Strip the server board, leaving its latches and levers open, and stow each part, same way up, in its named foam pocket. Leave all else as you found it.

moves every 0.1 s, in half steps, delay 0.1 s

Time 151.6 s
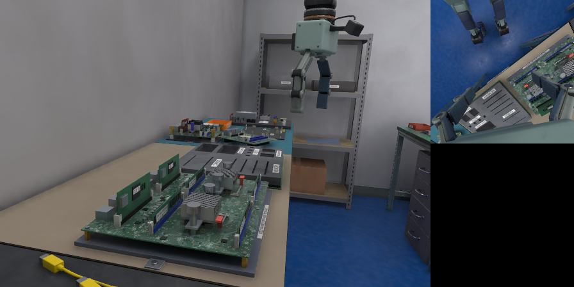C512 R554517426500600500440500420138e629432384

hold
B502498503
B506494510
B511488519
B517481529
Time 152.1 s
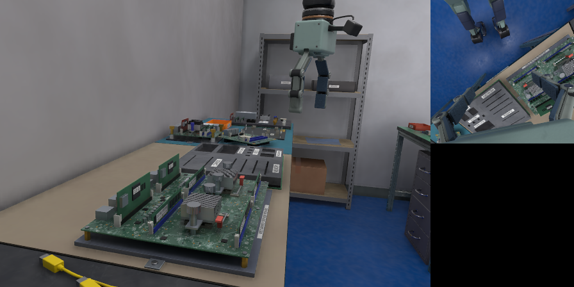C512 R552517427500600500442500418138e628432387

B523476537
B527472544
B530470548
B531468551
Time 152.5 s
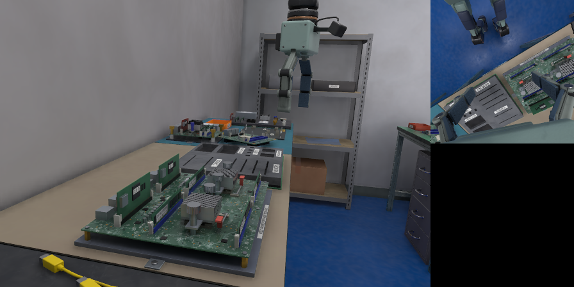C512 R545517430500600500451500413138e626432396

B532467553
B532468552
B531470550
B527473545
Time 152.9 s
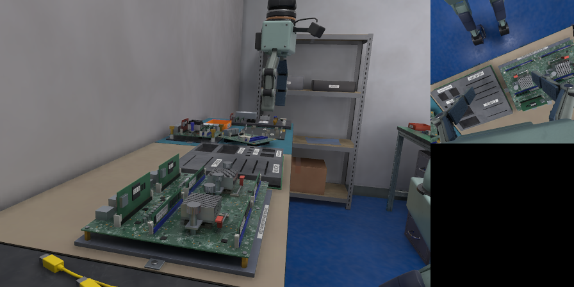C512 R533517434500600500468500405138e617432416

B523476538
B519480531
B513486522
B507492513
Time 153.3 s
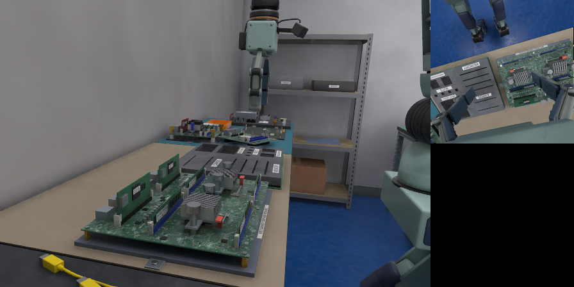C512 R526517434500600500477500403138e612432424

hold
hold
hold
hold
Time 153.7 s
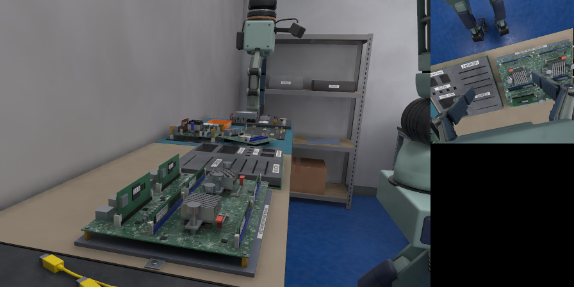C512 R525517434500600500478500402138e611432426

hold
R490504498500508500460
R478508497500520500460
R458516496500538500460
R440522493500554500460
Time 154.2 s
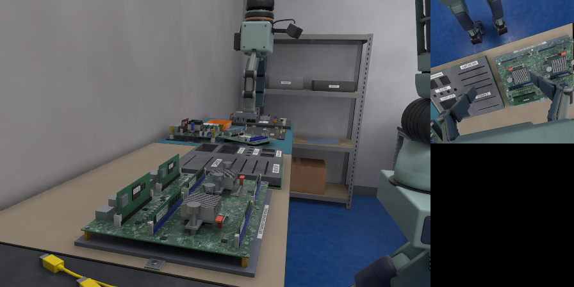C512 R523518434500600500471500404126e609433426

R422530492500572500460
R407536490500584500460
R399538489500590502460
R397538489500594502460
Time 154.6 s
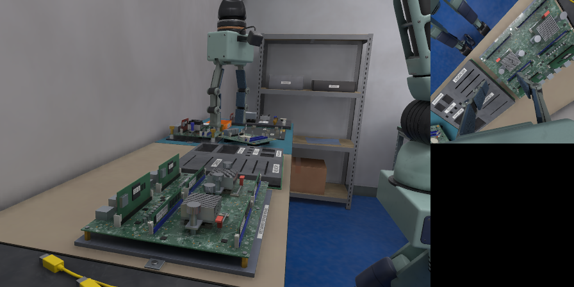C512 R507524432501600500427501431070e592437426

R399538489500594502466
R403540489502588502500
R417540490502574502500
R438540493500558504500
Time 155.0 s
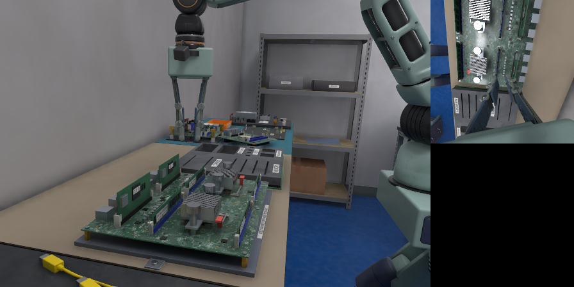C512 R482534429502600500400502500022e566452422

R462534496500536504500
R482526499500516502500
R494514500
hold
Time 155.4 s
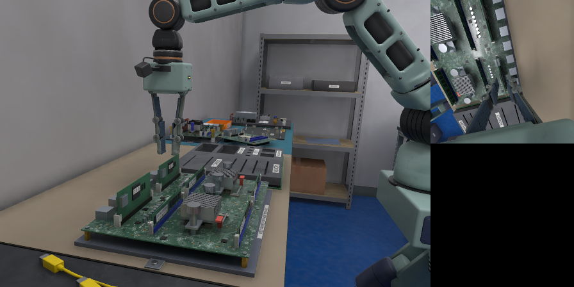C512 R475540429501600500403501523022e561457421

R502500500500500502500
hold
hold
R502506500
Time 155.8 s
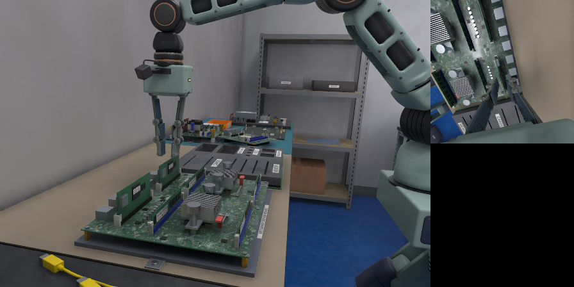C512 R475541429500600500403500524022e561456421

R506514500
R506524500
R502528500
R500526500
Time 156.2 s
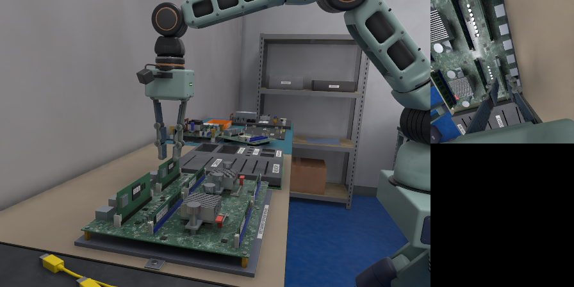C512 R476544429500600500403500524022e562456421

R500520500
R500510500
hold
hold
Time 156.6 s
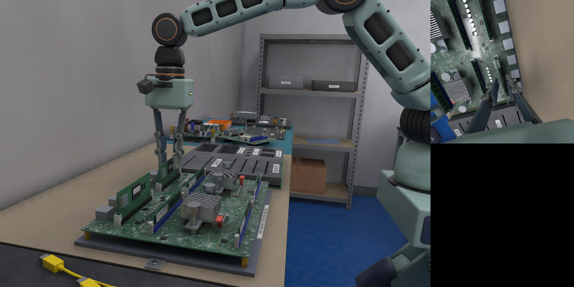C512 R476548429500600500403500524021e561457420

R500500500500500500478
hold
hold
hold
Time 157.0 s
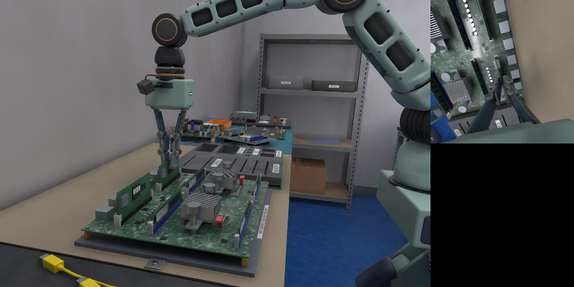C512 R476548429500600500403500524005e561457420

hold
hold
hold
hold
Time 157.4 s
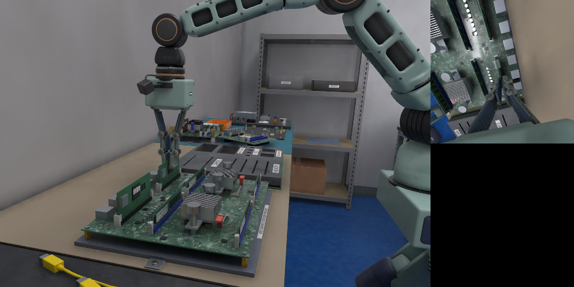C512 R476548429500600500403500524004e561457420

R500490500
R500482500
R500470500
R500456500
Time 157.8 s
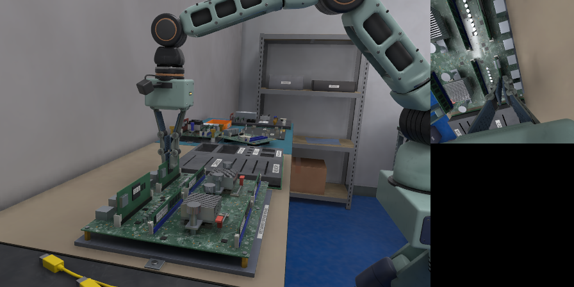C512 R476548429501600500403501524004e561457420

R500448500
R502460500
R500480500
R502482500
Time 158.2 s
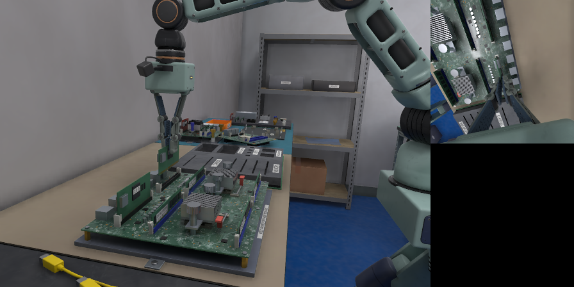C512 R476539429500600500403499524004e563455421

R502490500
hold
hold
hold
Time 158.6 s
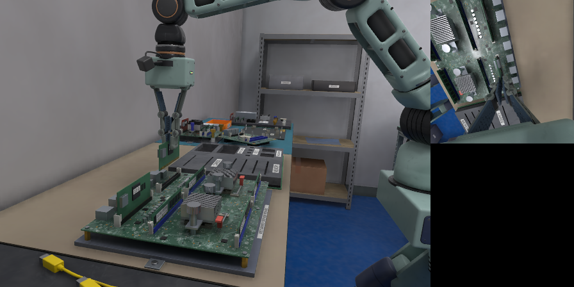C512 R476537429500600500403500524004e563455421

R500488506
R503478518
R506474546
R512478576
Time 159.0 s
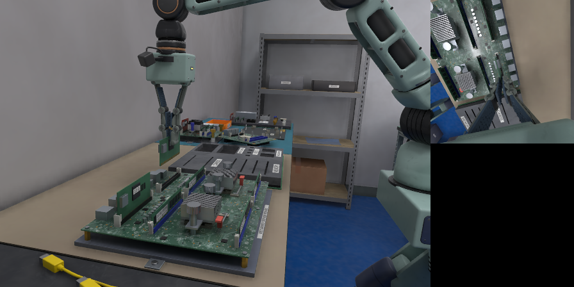C512 R477534431500600500403500524004e563455421

R515486597
R517492607500498500500
R517498609
R517502611
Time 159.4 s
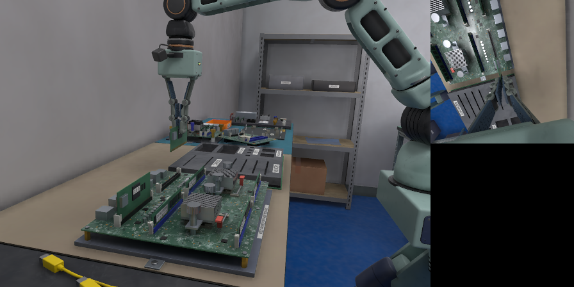C512 R480531453500600500403500523004e564454429

R517514609
R517528601
R512548578500498500500
R506560548
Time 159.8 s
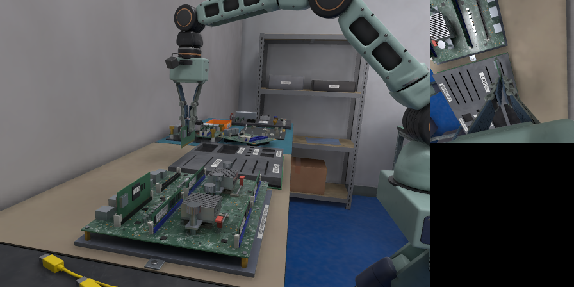C512 R484536476500600500403500523004e563456439

R503556522
R500536506502500500500
R500516500
hold
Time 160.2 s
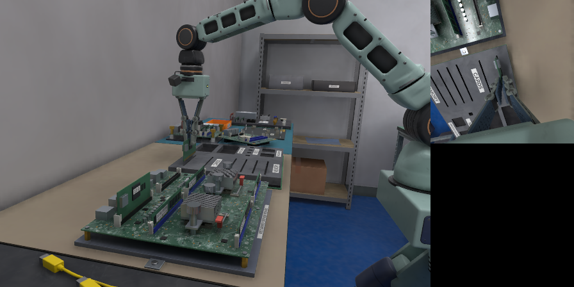C512 R484546480500600500402500522004e561459442

hold
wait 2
R502508500
R502518500
R500524500
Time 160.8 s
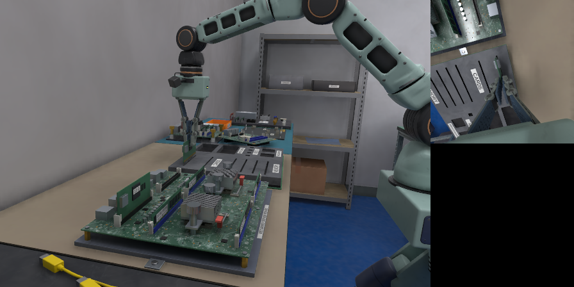C512 R484547480500600500402500522004e561459442

R500524498
R500522498
R500518500
hold
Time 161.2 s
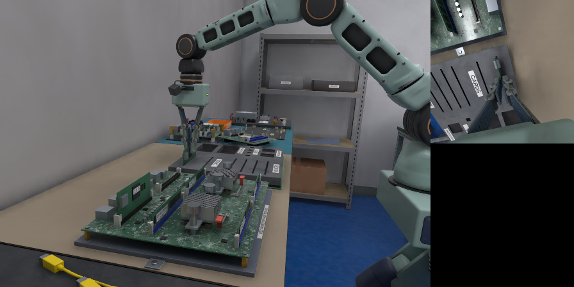C512 R484552480500600500402500522004e560460442

hold
hold
R500500500500500500511
hold
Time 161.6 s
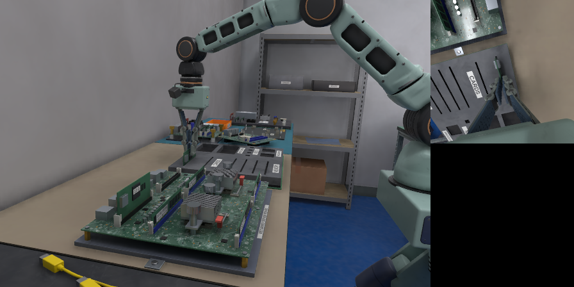C512 R484553480500600500402500522004e560460442

hold
hold
hold
hold
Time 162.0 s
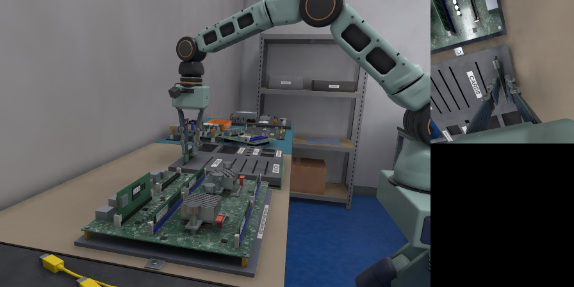C512 R484553480500600500402500522017e560460442

hold
R500488500
R500472500
R500450498
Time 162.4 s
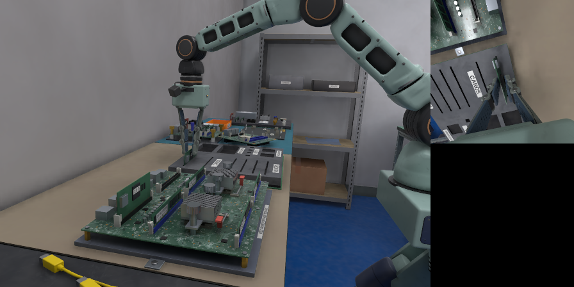C512 R484550480500600500402500522017e560460442

R500436492
R495438470
R487450445500500500505
R482470417
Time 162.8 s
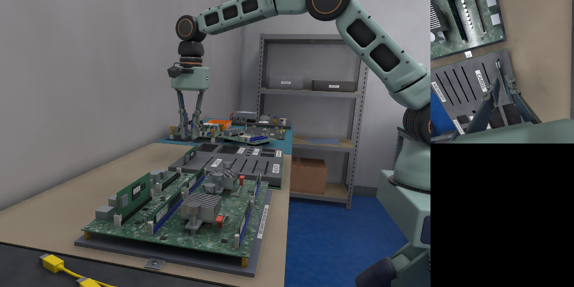C512 R483539476500600500402500522017e562457441

R479484401
R479494395
R481498395
R481500395
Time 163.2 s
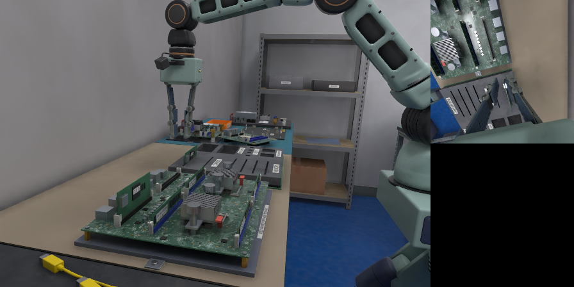C512 R479535454500600500402500522022e563455432

R479500393498502500500
R479502395
R479502395
R479500395500500500500
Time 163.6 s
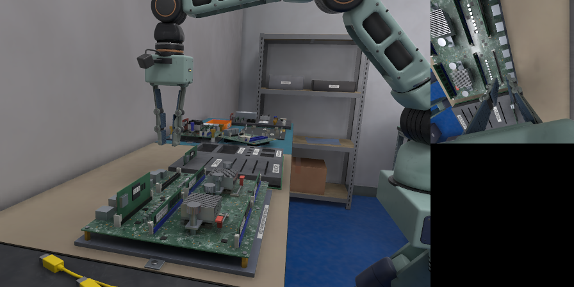C512 R474536428500600500403500523022e561457420

R479500395
R479500393
R479504395500502500500
R479512397
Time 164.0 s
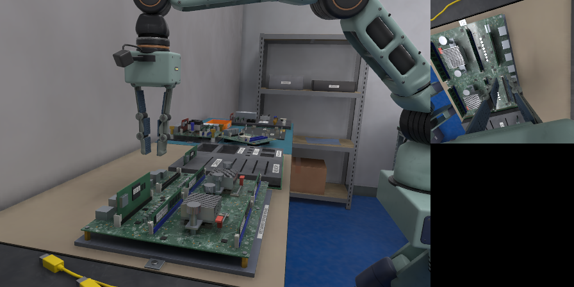C512 R470536405500600501403500523022e557463411

R481524403
R487540431
R492550458
R495544482
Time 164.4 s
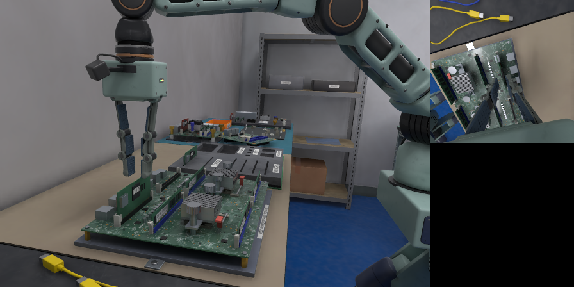C512 R467542390500600501403500524022e553469405

R500532496
R500514502
R500504502
hold
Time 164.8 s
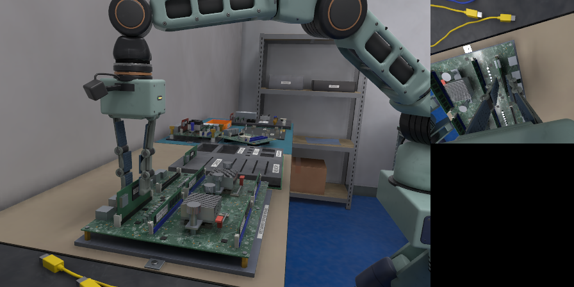C512 R466548388500600500403500524022e552471403

hold
R498498500500500500478
hold
hold
hold
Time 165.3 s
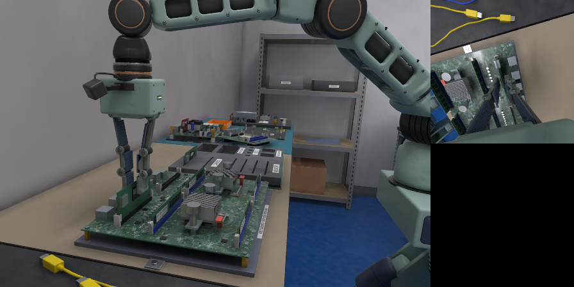C512 R466548388500600500403500524009e552471403

hold
hold
hold
hold
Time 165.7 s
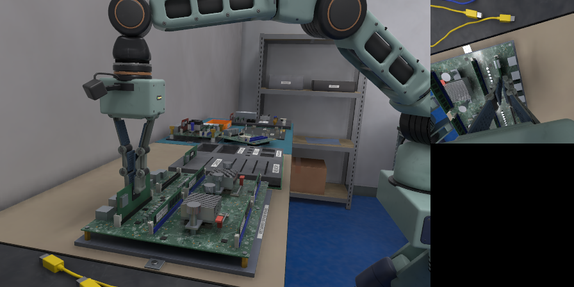C512 R466548388500600500403500524005e552471403

R502492500
R502484500
R502470500
R502458500
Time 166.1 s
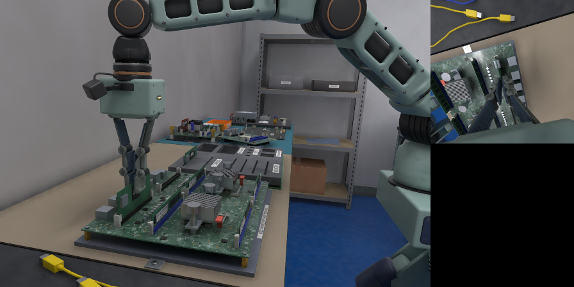C512 R466548388500600500403500524004e552471403

R502446500
R502446500
R500474502
R498486500
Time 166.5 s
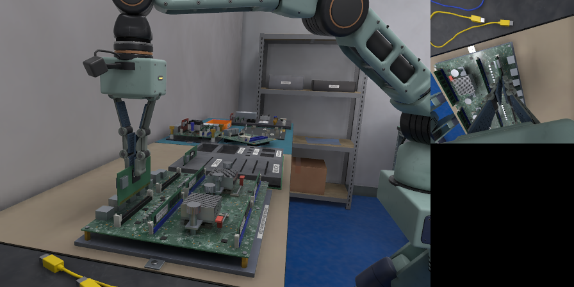C512 R466538388500600500403500524004e552470404

R500492500
R502498500
hold
hold
